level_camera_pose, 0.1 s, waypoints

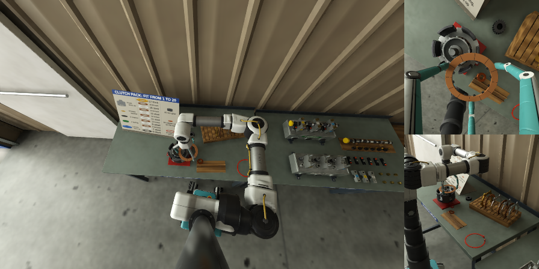R -97 943 315, 1 100 -1, 100 -1 6, 126, tips 0 -69 199, 60 35 200, -60 35 200. Base. Camera 1116, 0 91 42, 100 0 0
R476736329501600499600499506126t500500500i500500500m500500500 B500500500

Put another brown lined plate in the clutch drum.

R456744335500600500600500498111t500506500i492495501m508495501
